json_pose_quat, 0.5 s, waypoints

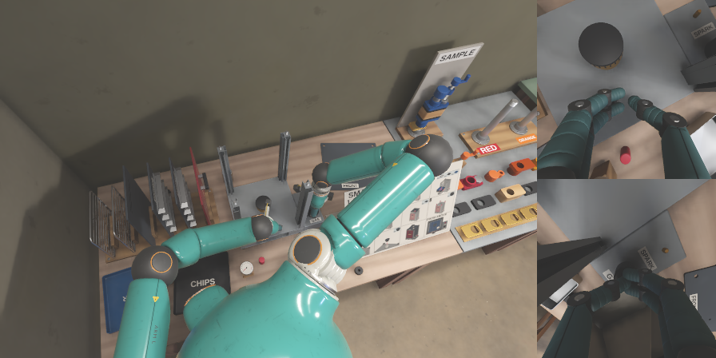R 185 -479 94, 1 -1 -100, 50 -87 1, 0, tips 0 -3 140, 12 3 141, -12 3 141. L 266 -329 81, 21 -37 -91, -87 -49 0, 4, tips 0 11 145, 12 -10 147, -12 -10 147. Base. Camera -19 -18 1109, 34 -37 -86, -73 -68 1
{"right": {"position": [0.185, -0.479, 0.094], "rotation": [0.004, 0.966, 0.257, 0.002], "gripper": 0.000, "thumb": [0.000, -0.003, 0.140], "index": [0.012, 0.003, 0.141], "middle": [-0.012, 0.003, 0.141]}, "left": {"position": [0.266, -0.329, 0.081], "rotation": [0.111, 0.843, -0.491, 0.187], "gripper": 0.004, "thumb": [0.000, 0.011, 0.145], "index": [0.012, -0.010, 0.147], "middle": [-0.012, -0.010, 0.147]}, "base": [0.000, 0.000, 0.000]}

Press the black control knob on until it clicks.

{"right": {"position": [0.186, -0.481, 0.092], "rotation": [0.005, 0.966, 0.257, 0.003], "thumb": [0.000, -0.001, 0.140], "index": [0.012, 0.002, 0.143], "middle": [-0.012, 0.002, 0.143]}, "left": {"position": [0.267, -0.330, 0.081], "rotation": [0.110, 0.843, -0.492, 0.187]}}
